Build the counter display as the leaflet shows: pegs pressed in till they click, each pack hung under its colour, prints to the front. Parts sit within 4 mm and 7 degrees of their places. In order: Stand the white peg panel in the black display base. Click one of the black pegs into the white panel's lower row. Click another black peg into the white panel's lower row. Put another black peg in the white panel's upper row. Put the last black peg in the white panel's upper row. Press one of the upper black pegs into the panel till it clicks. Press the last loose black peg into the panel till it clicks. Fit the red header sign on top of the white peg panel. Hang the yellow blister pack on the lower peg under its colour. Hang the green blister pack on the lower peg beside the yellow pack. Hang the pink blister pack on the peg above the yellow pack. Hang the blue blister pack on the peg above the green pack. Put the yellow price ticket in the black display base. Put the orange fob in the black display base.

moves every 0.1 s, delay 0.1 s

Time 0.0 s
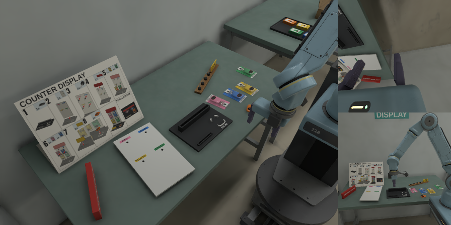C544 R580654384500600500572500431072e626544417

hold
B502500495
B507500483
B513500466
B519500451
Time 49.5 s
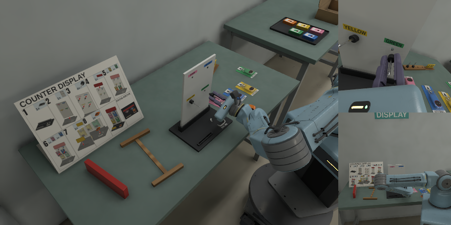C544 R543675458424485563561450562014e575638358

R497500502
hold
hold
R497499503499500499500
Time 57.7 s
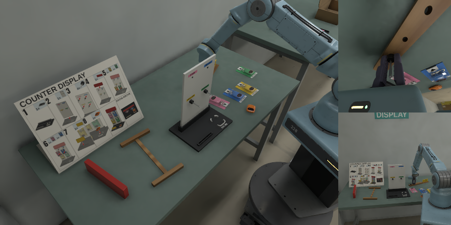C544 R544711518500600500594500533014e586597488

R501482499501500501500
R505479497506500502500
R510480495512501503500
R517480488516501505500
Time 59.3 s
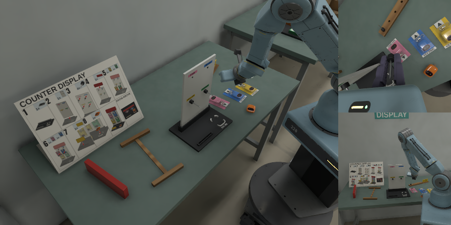C544 R563676481467574558592511538014e581565413

R474478466510497510500
R470477465510497512500
R467477465511497513500e512510445
R467477466511496514500e512514447
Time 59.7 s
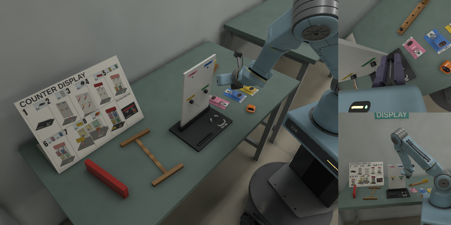C544 R551666465453559565587521544014e586567388

R468479468511496515500e511519449
R470479469511496516500e510523452
R474481471511497516500e509526456
R476482473510497517500e508529459
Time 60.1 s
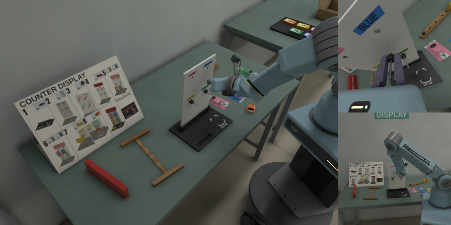C544 R539656451438536570578533553014e592575368

R479485476509497517500e506531464
R482486480508497517500
R485489485507498517500
R486493496504499513500
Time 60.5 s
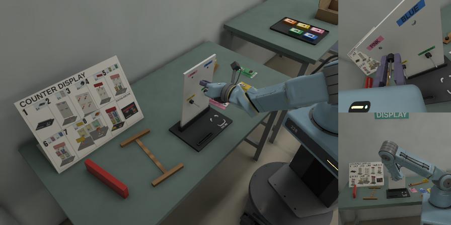C544 R531650441430510570566545560014e594588354

R487497504502499508500
R493499506501500504500
hold
hold
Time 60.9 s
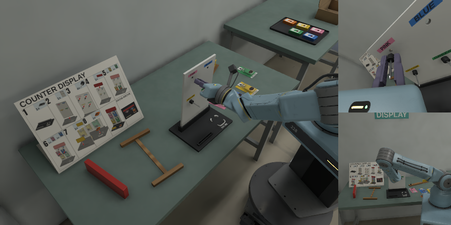C544 R527648442429500570561550562014e592593354

hold
R496500503499499499500
R493499506498499498500
R493500506498499499500
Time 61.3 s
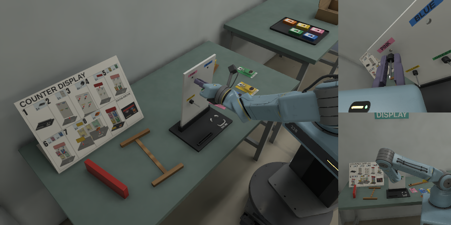C544 R526648443428501570561550562014e590591356

R495500504
R495500504
R494500506500501499500
R495499505502505494500
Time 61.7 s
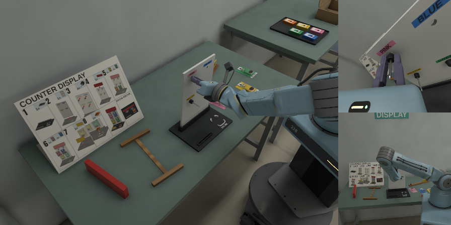C544 R523648445428503569561550562014e589591358

R495500504505508489500e503501497
R495500504508506487500
R495499505510501488500
R496499506514490490500
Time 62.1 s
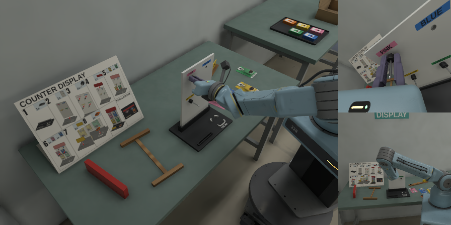C544 R522648446434506575572535560014e590593355

R497500506516480491500
R497500504514485490500
R496500503511497489500e497502502
R496500503510507489500
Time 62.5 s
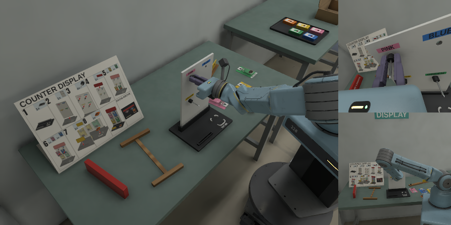C544 R522647447421501562561511578014e587594357

R495500503508511491500
R496500502505507494500
R496501503503501496500
hold
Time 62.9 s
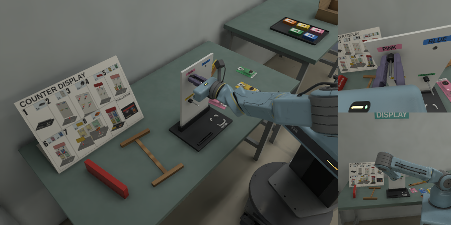C544 R522647447428503570570496572014e589598353

hold
R497501503498507502500
R497501502496513504500
R497501501494511506500
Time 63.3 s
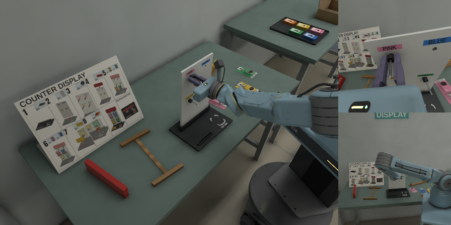C544 R522647447433502574574497567014e591602349

R497501502492503507500e498497504
R497501504493493508500e491477519
R497501505495484508500e484474529
R496501505495480508500e481482530
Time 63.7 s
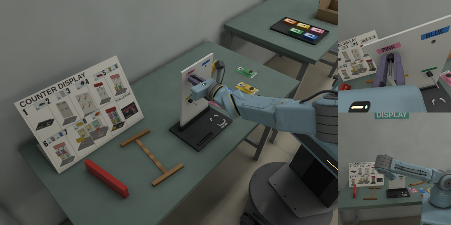C544 R522647446431503573573511568014e589596354

R497502504494484509500e483492524
R497502503491493510500
R496501503489505508500e499488509
R496500503487518504500e508479505
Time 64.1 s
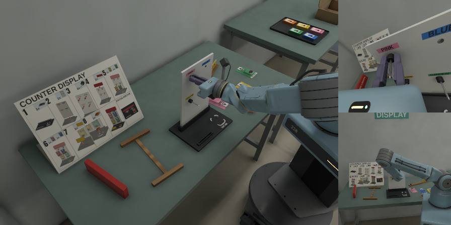C544 R522648447420499560557528577014e585592360

R496501501486523503500e512482499
R497502500488514504500e507491500
R497502502493501506500
R496502504497492508500
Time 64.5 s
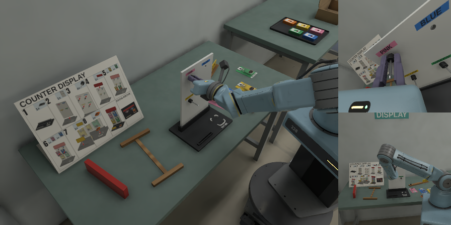C544 R522648446435507576570543556014e589587360

R496502505499490508500
R497502504499494504500
R497501503499499501500
hold
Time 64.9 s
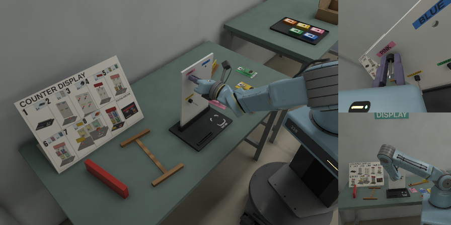C544 R522648446427502568560550563014e586588362

hold
R497501503
R499501501
hold
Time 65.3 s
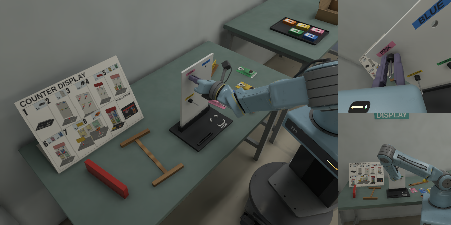C544 R522648446427502569560550562014e587589361

R499500501
R499500501
R499500501
hold
R500500501499500500512
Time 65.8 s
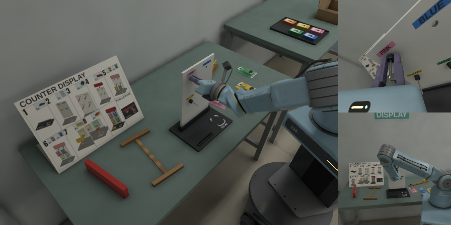C544 R522648446427502569560550562014e587588361

R501501500
R503501499500500500500
R503500498
hold
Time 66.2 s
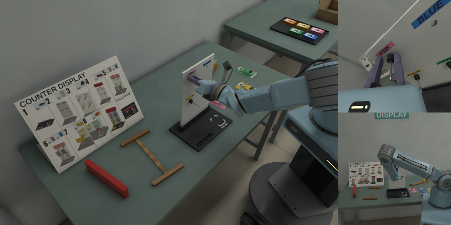C544 R523648445427503569560550562026e588588361

hold
hold
hold
R501500499
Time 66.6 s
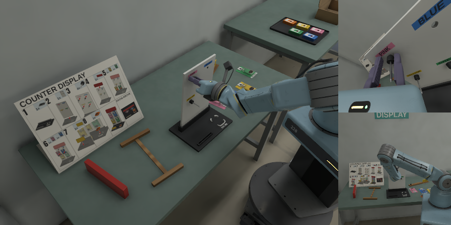C544 R523648445427503569560550562026e588588361

R507500494
R513500487
R519500482498500497500
R522499482495501493500e524473497
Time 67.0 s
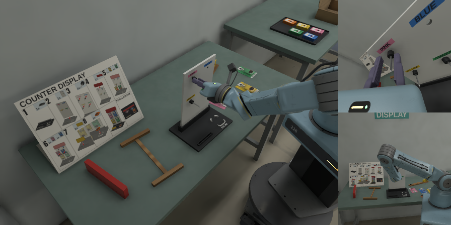C544 R528648441427504568561550562026e593586357

R524494489492503489500e528458509
R523488499491504486500e529450521
R520482516492503487500e524447536
R517477531492503489500
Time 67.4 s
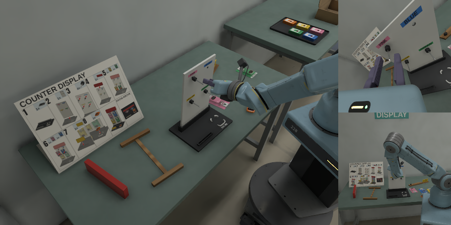C544 R538643440433525570572544554026e604566366

R516478543493504490500
R515482546494503492500
R516488549495502493500
R517493551495502493500
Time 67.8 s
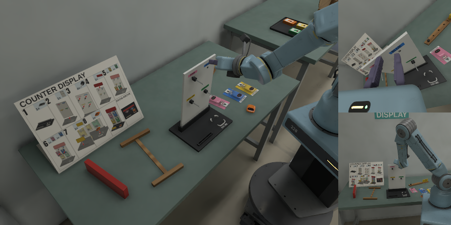C544 R544635460440540570580539547026e609550388

R517500546494501493500
R516506543493501493500
R515510539494501494500
R512513534494501494500
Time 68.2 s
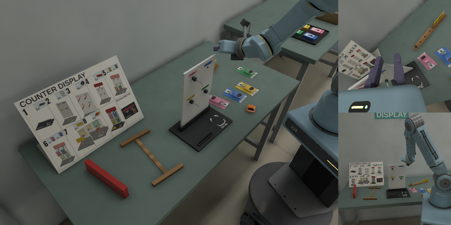C544 R551637480446551567584534542026e608545406

R509517530493501494500
R507519528493501494500
R506522526493500493500
R503525525492500493500
